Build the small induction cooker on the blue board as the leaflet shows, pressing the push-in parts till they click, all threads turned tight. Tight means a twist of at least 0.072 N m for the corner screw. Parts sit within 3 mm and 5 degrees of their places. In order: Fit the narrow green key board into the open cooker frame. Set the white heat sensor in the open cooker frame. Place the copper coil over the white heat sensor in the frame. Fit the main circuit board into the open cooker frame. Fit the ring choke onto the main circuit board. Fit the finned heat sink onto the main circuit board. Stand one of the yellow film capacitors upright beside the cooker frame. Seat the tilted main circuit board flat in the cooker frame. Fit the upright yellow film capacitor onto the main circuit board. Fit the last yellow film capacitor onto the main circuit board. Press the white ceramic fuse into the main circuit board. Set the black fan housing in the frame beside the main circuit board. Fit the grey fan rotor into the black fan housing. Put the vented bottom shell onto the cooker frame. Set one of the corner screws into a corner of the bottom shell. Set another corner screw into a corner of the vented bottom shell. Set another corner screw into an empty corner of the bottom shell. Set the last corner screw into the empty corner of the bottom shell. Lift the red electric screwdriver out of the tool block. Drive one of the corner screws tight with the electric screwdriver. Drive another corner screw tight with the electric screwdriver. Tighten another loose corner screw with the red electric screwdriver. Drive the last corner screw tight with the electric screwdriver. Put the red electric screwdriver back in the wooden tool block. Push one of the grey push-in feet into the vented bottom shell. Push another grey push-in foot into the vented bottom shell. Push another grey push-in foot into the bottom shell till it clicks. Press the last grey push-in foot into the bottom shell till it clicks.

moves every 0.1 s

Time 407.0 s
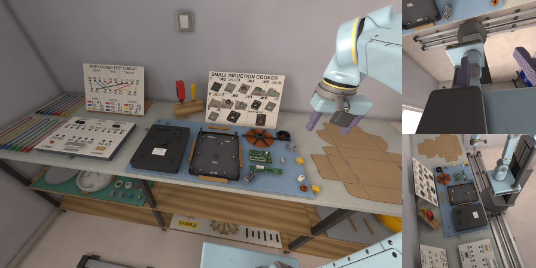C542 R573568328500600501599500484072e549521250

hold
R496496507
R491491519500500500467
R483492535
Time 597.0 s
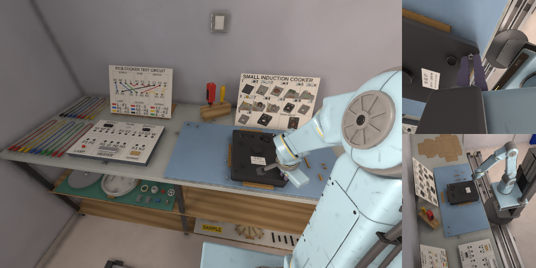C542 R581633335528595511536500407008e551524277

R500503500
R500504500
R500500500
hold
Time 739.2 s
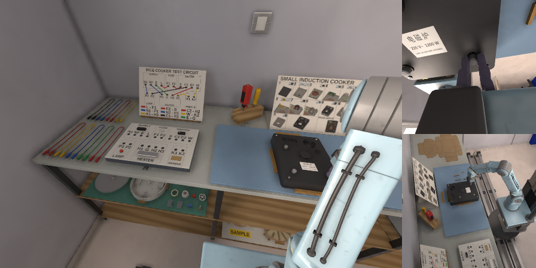C542 R626634335500600501599500484017e571535298

hold
hold
hold
R499500500
R499499500
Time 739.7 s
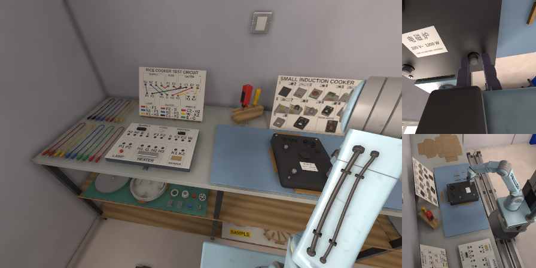C542 R626634335500600500599500484022e571535298

R499492500
R499485502501500500503
R493484513503499500500
R485488527504498499500
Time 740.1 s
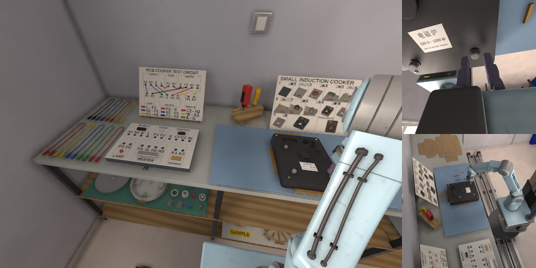C542 R624629338500600502599500485025e569534296

R476493541506498499500
R471497551509497499500
R469500556510497499500
R468500557510497499500
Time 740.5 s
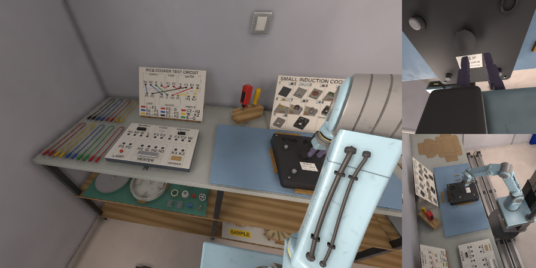C542 R613627359501599514599500489025e565535300

R468499557510497499500
R468499557510497499500
R468499557510496499500
R468499557510496500500e488514522
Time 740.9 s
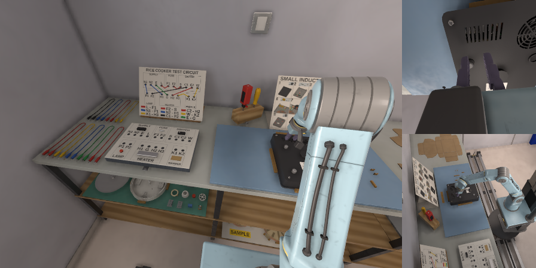C542 R599626384502596528600500494025e560539308

R468500557511497500500
R468500557511497500500
R469499557510497500500
R469499557510497500500
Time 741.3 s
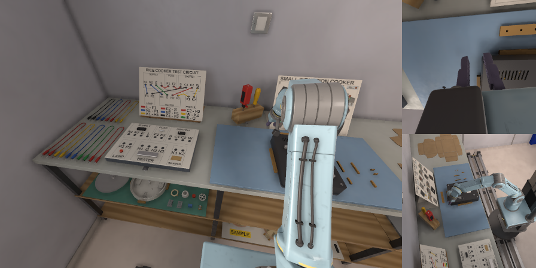C542 R584626409500591542600501499025e556547318

R469499556510497500500
R470500556511497500500
R471512551510497500500
R476524544508497500500
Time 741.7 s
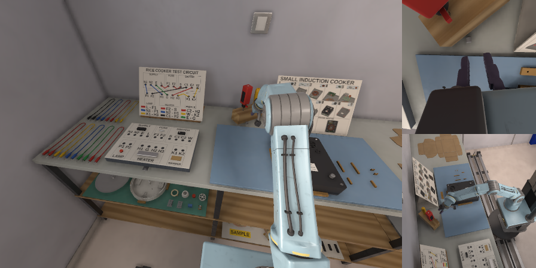C542 R571628432497584555600501504025e552559330

R486531527505499500500
R495532510
R500521501
hold
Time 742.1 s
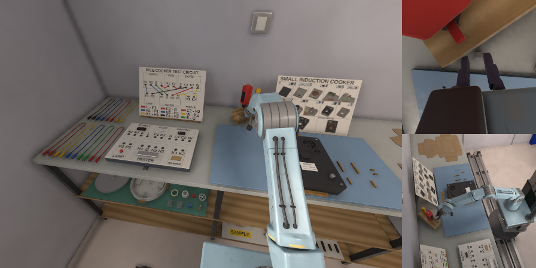C542 R567639439497581558600501505025e552567336

hold
hold
R503510502501503500500
R505520504501506500500
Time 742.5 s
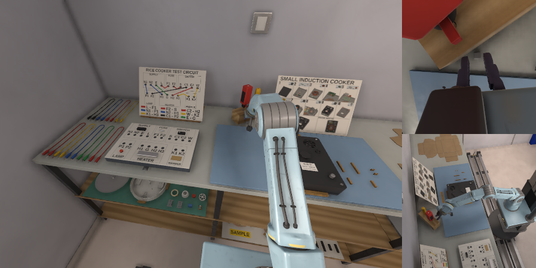C542 R568641440498581559600501503025e552568337

R503523503500505500500
R501518501500502500475
R501510500
R502504500
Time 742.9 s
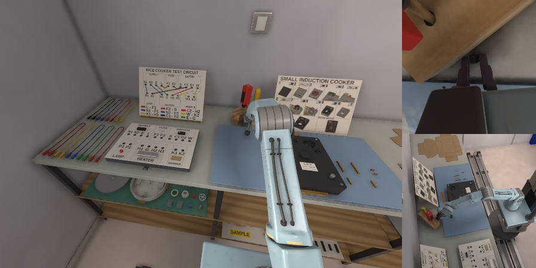C542 R569649440500581559600501498015e552572339

hold
R501500500
hold
hold
hold
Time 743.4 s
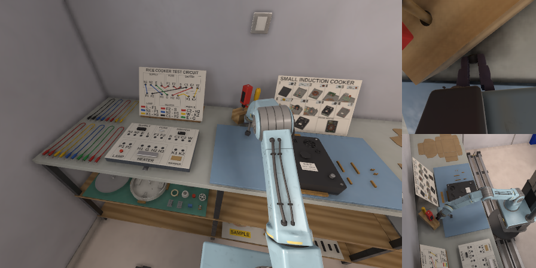C542 R569649441500581559600501498015e552572339

R500487500
R500474498498499500500
R502470489491495497500e491490494
R504475479482490494500e491494496
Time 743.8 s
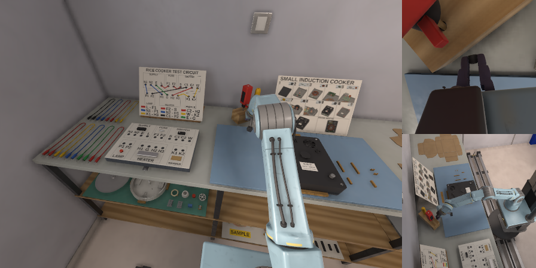C542 R570640439500584554600499502015e550569337

R504484473477487491500
R505494470475486489500
R505500469474485487500
R506501470474484486500
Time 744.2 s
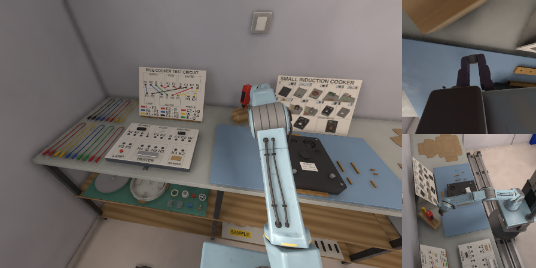C542 R572636426507597522596488525015e548570337

R506502472475484486500
R506502474475484486500
R506501476474484486500
R507501479474484487500
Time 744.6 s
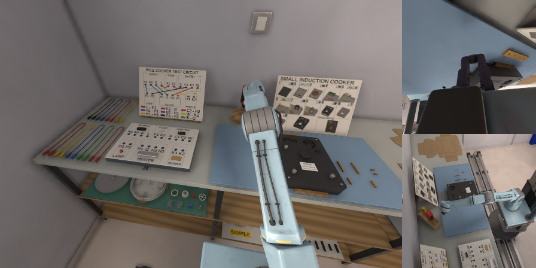C542 R575636414526596489583483553015e544576341

R506502481474484487500
R507502482475484486500
R507504483475485485500
R507507484476485484500
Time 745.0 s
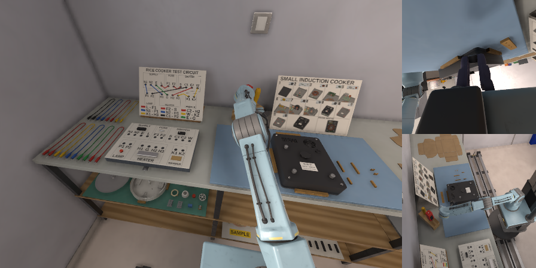C542 R578637407550579465566492575015e539585345

R506514487480487485500
R504519490485490488500
R503521494491494493500
R501518498497497497500
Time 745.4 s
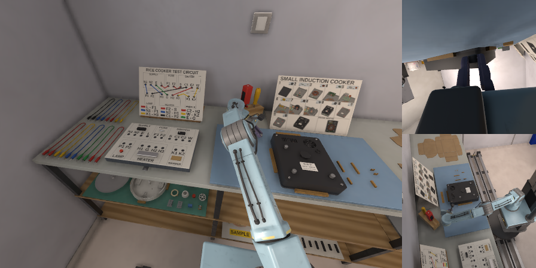C542 R580644402568560458553500585015e531593346

R500511499
hold
hold
R500501500500500500510
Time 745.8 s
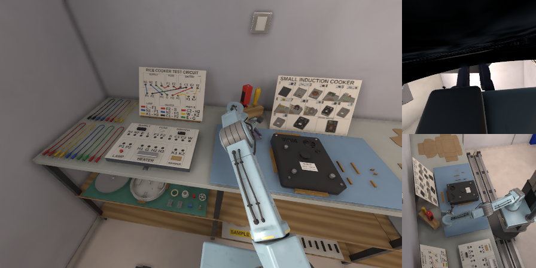C542 R580647402569559458552499585015e531594346

R500501500500500500507
hold
hold
hold
R499501500
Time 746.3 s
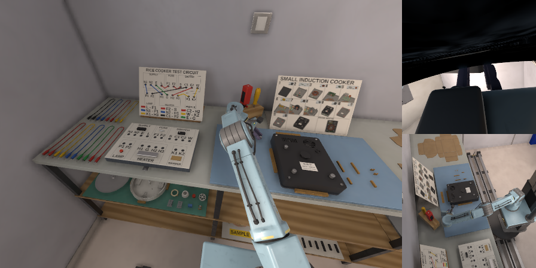C542 R580647402569559458552499586022e531594346

R499499499
R499491499
R499482499500501501500
R499482500503507505500
